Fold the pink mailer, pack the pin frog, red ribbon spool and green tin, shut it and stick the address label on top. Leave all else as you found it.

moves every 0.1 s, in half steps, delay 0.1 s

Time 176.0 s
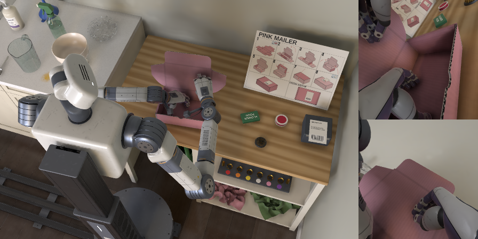C558 R497858521485562577488421561000t514543623i522552626m504553624r488549621l472553609e497855390 L474895508501600500415501447073t515498624i521409625m504411625r487409621l472407608e370840497

R492476444494502501500 Lm501494502
R493470461490502500500e553446453 Lt501496501i500501501
R498468482485502499500
R499466496485502499500 Lm501494502
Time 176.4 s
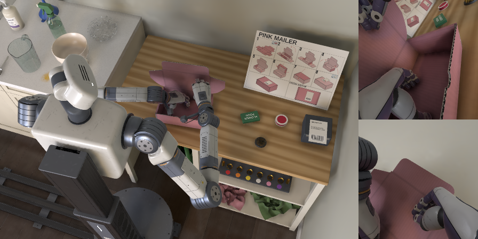C558 R495853510486566574489425565000t514543623i522552626m504553624r487551622l472553609e502847379 L473895508500600501415501447073t515498624i521409625m504410625r487409621l472407608e370840497

R502462502482504500500
R507450503473508500500
R512438508467510499500 Lt502496500m501493502
R512434510465512500500
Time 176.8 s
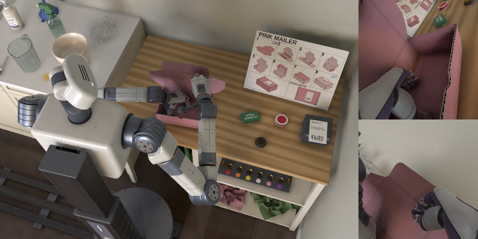C558 R495845509489575565490434575000t514543623i522552626m504553624r487551622l472553609e501849382 L473895508500600501415501447073t515497625i521409626m504410625r487409621l472407608e370840497

R512434510465512500500
R510438510465510500500 Lm501493502
R509440512465508498500
R512444516465510498500
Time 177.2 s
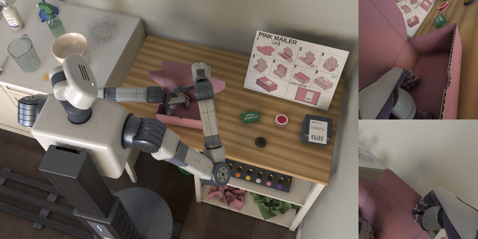C558 R496831510494589545497455589000t514543623i522552626m504553624r487551622l472553609e512846400 L473895508501600501415501447073t515498624i521409626m504410625r487409621l472407608e370840497

R514450517465510500500 Lm501492502
R512454518463510500500 Lt502496501
R512458518465510500500
R513460522467508499500 Lm501492501
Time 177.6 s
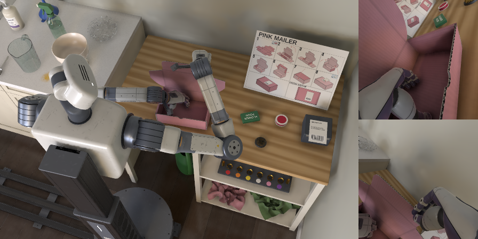C558 R498819511498598521503480598000t514543623i522552626m504553624r487551622l472553609e524832422 L473895508501600501415501447073t515498624i521409626m504410625r487409621l472407608e369840497

R514468528471506498500e515438577 Lm501491501
R515486542481504498500e513446550 Lt502496500
R516502546492502500500e508464527
R511506530e505484511
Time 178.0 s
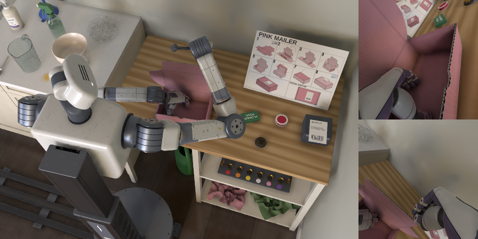C558 R501813517500600500509500600000t514543623i522552626m504553624r487551622l472553609e528819437 L473895508500600501415501448073t515497624i521409626m504410625r487409621l472407608e370840497

hold
Lm501491501
hold
hold
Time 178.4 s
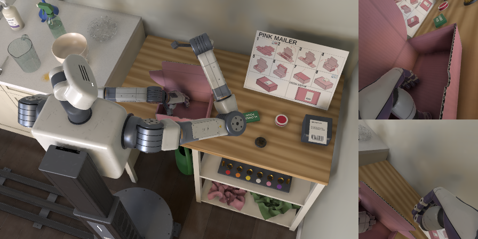C558 R501813519500600500509500600000t514543623i522552626m504553624r487551622l472553609e528817439 L473895508501600501415501447073t515497624i521409626m504410625r487409621l472407608e369840497

hold
R508506507 Lt502496501
R510506508
hold
Lm500491501
